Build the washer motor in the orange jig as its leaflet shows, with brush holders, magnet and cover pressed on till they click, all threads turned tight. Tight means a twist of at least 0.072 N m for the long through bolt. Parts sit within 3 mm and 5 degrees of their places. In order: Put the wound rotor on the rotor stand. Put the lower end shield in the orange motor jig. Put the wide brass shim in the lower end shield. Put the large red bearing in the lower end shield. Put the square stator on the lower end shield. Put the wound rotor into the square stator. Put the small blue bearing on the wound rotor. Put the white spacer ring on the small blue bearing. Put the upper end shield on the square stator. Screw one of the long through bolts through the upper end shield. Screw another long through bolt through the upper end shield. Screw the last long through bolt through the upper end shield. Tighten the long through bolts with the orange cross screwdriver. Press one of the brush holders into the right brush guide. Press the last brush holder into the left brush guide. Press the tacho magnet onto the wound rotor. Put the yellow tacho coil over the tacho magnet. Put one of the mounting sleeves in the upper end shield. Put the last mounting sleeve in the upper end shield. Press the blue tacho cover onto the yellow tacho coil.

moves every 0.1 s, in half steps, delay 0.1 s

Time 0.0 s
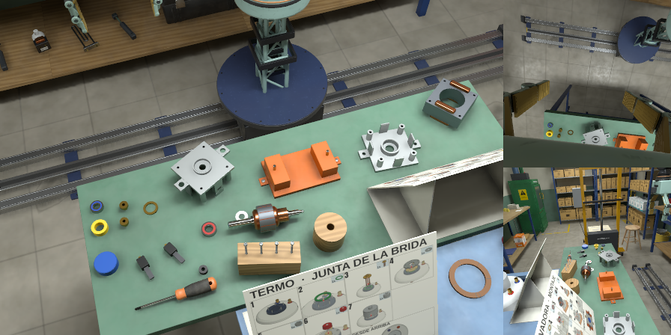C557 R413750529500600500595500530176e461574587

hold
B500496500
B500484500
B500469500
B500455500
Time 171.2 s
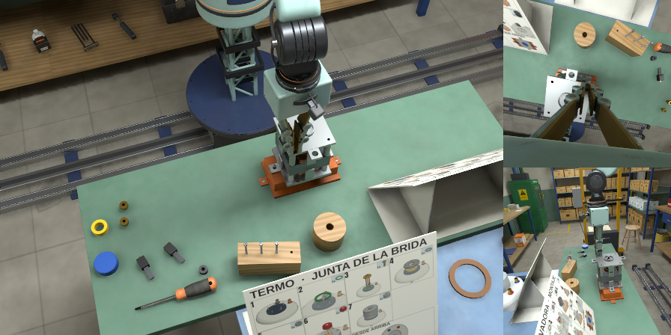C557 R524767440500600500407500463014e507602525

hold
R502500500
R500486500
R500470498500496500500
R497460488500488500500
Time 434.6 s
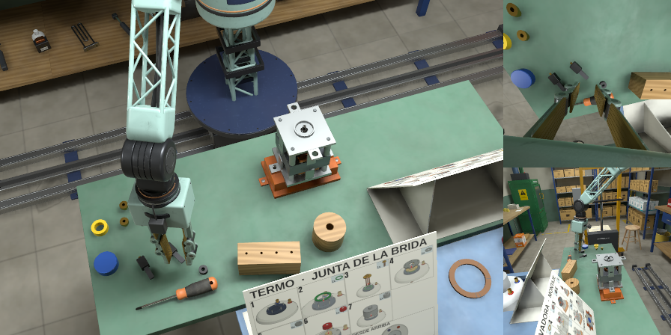C557 R453803388504599485600495496042e463650494

R486506518508462501500
R486506518506462503500
R486504520506462503500
R486502520507464505500
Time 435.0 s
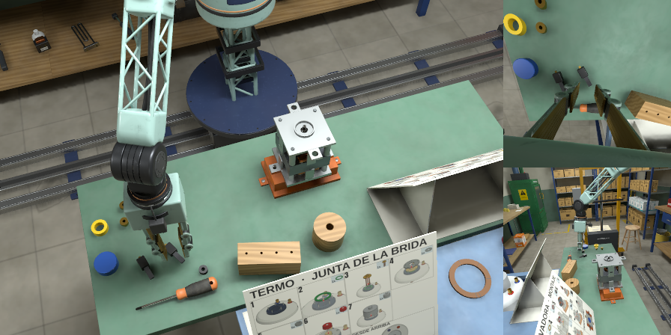C557 R451804391505599491598497520042e461651494

R486504518507464505500
R486506516507464505500
R484504518507462505500
R486502516505464505500
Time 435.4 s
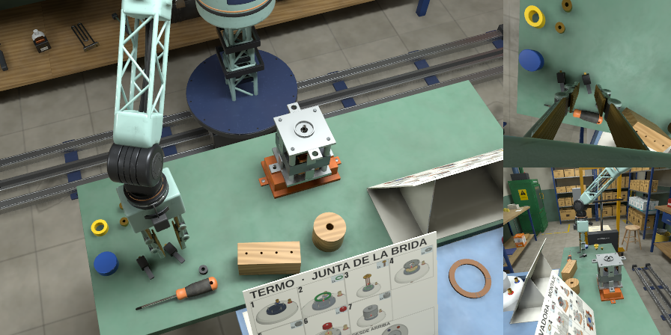C557 R448805394504600496589498545042e460652494

R488502516505466505500
R490504515505470505500
R492504513505474505500
R493502509502482504500
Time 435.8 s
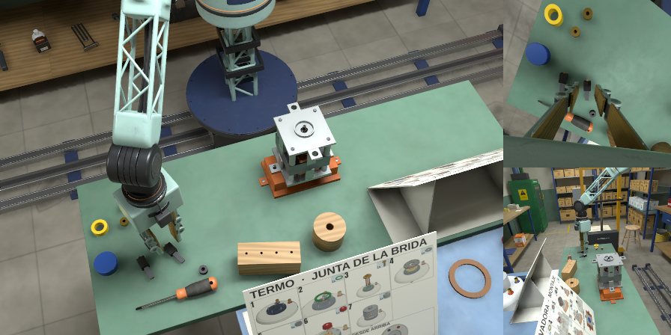C557 R445805398501600499576499565042e460653494

R495500505500488504500
R496500502500494502500
hold
R500500500
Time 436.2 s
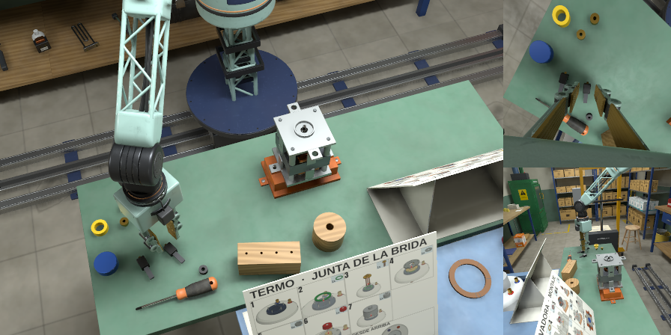C557 R444805399500600500570500571042e460652494

hold
R502500500500500500497
R500510500
R500522498500498500500
R500538498
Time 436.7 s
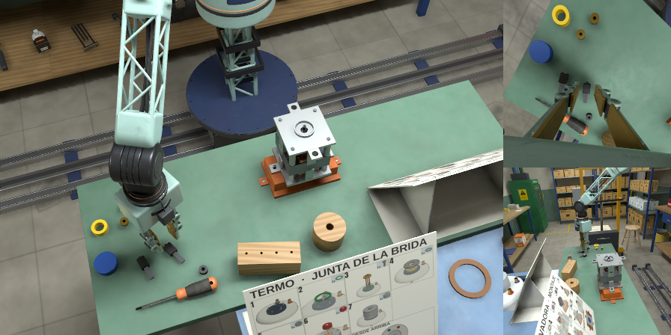C557 R445806399499600500571500571039e460653494

R502544500500498500500
R502542502
R500530500
R500514500
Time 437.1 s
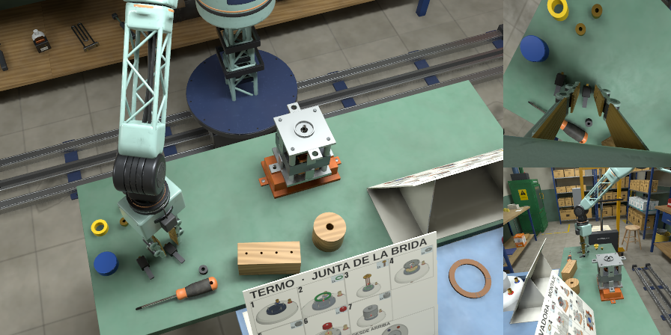C557 R445814398500600501570500572039e460659491

R500506500
R500502500
hold
R500500500500500500472
hold
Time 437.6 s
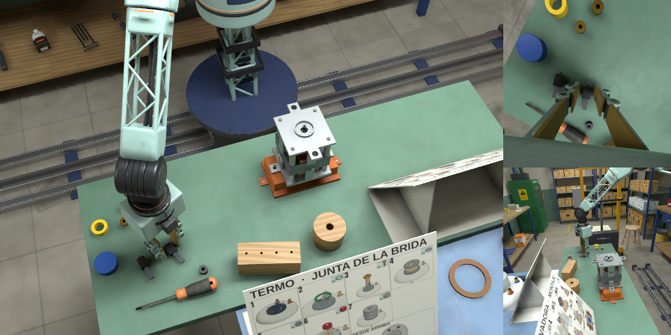C557 R445816398499600500570500572039e460660491

R500500500
hold
hold
hold
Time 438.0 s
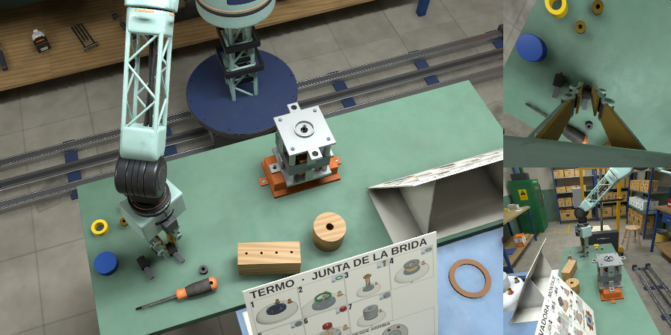C557 R445816398499600500570500572021e460660491

hold
R500490500
R500474500
R509452509500494500500
R523436519500488500500
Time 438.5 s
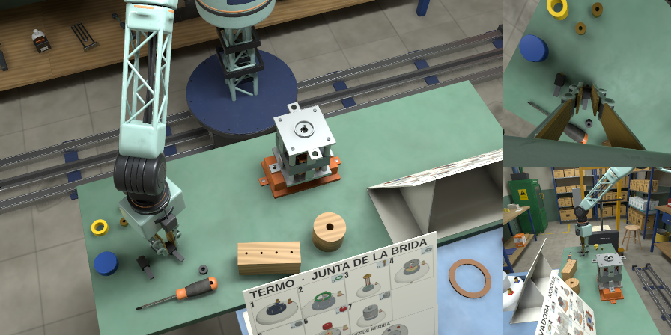C557 R445813399499600500569500572021e460658492

R540430533502478500500
R556434545502470500500
R567446552504464500500
R569452556504464500500
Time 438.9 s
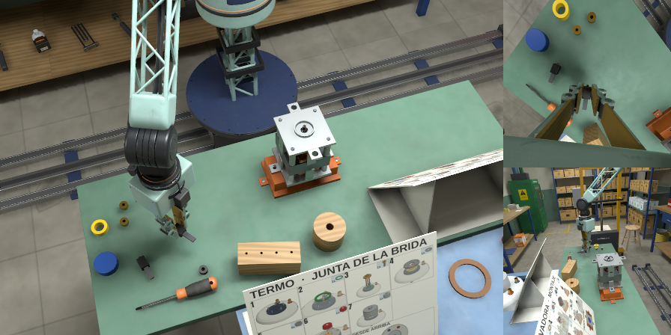C557 R454799406499600498556502583021e465642497

R567462556506464499500
R570466558506462499500
R569468554504462500500
R569468554504462500500
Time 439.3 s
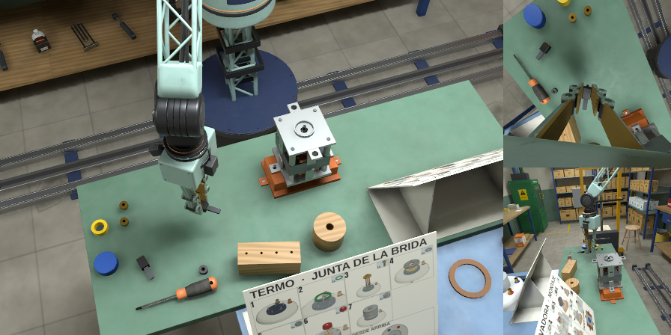C557 R467791418499600498532502595021e473628504

R567468556504462500500
R568470558506462499500
R567470556504464498500
R569470554504464498500
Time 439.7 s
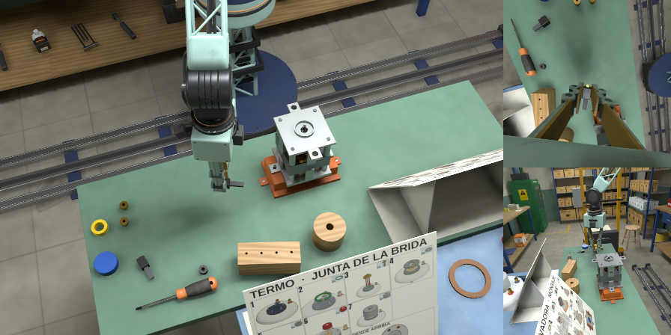C557 R481785429498600498506502600021e482616511

R567472554504464498500
R563474551504466500500
R554482544504470500500
R545486535504476500500
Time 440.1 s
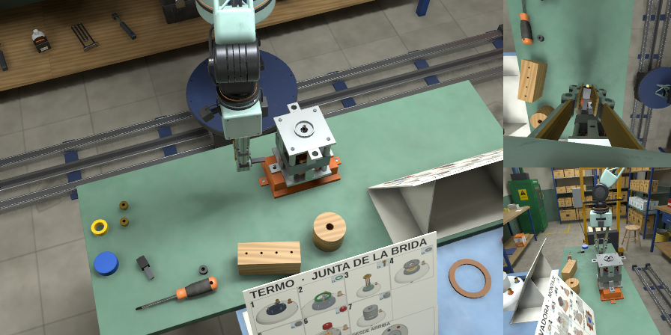C557 R494779440499600498481502598021e490607519

R531496524504484498500
R520502516504490498500
R511502509502494498500
hold
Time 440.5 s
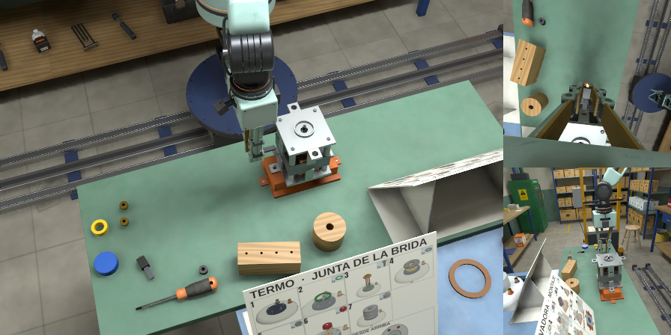C557 R500779445499600500470500595021e494604522

hold
hold
hold
R504500500
R508502501
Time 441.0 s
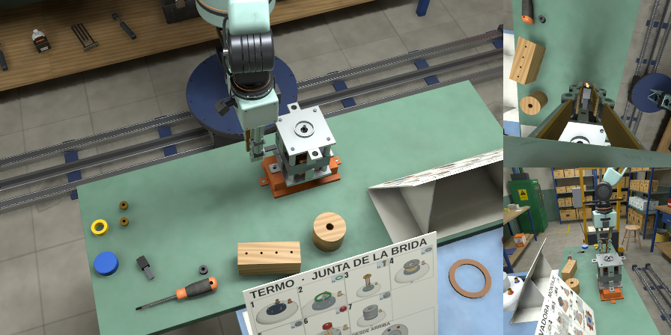C557 R500779445500600500470500595021e494604522

R510502503
R510500503
R510498503
R511500505
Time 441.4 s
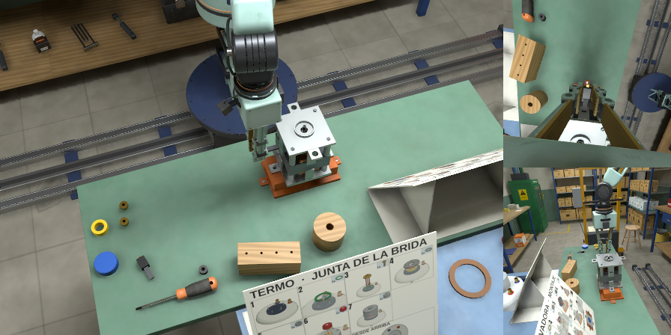C557 R502779446499600499470500595021e496604522

R511500505
R510500503
R512500503
R512500502
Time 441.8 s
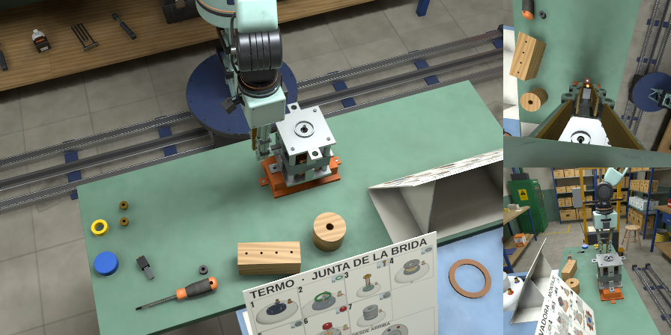C557 R504779446499600499470501595021e497604522

R512500503
R510500503
R510500503
R513500504
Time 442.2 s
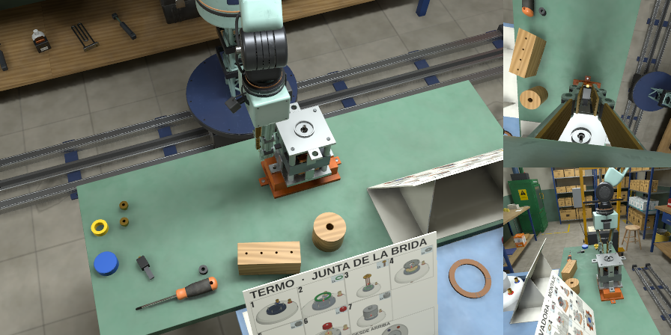C557 R506779447499600499470500595021e498603523

R515500504
R513500504
R512502503
R515502504
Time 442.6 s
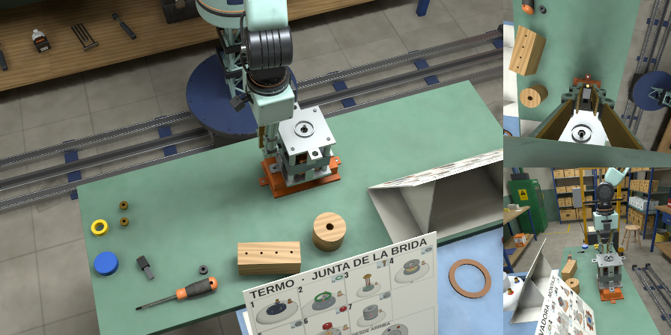C557 R508779448499600499470500595021e500603523

R517502504
R517502504
R517502504
R517502504
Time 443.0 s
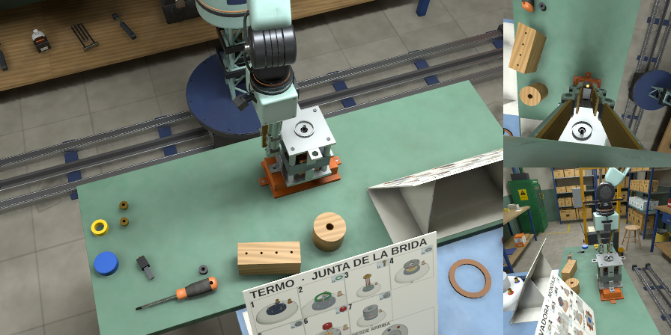C557 R510779448499600499470500595021e501603523

hold
hold
R504502501
R500500500
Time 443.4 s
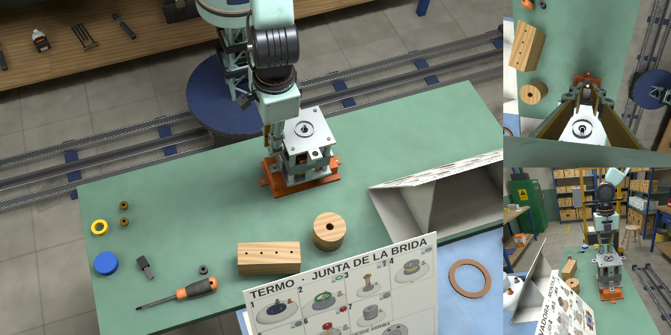C557 R511779449499600499470500595021e501603523

hold
R500500500
hold
hold
R502500500500500500517
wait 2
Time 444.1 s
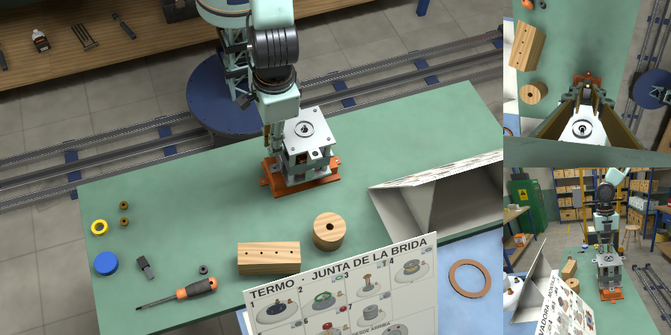C557 R512779449499600499470500595026e501603523

hold
R498496500
R500482500
R500460500
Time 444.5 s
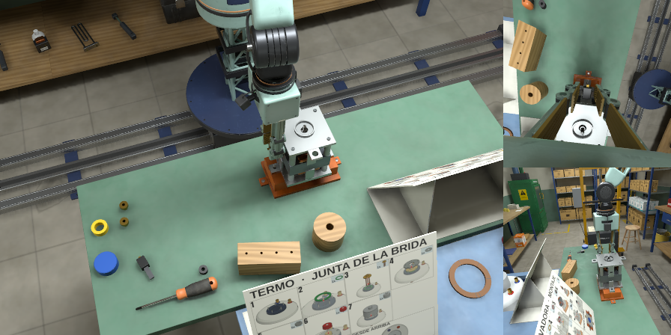C557 R511778449499600500470500595038e501603523

R500434500
R498422498
R493426495502504500500
R482444488502508500500
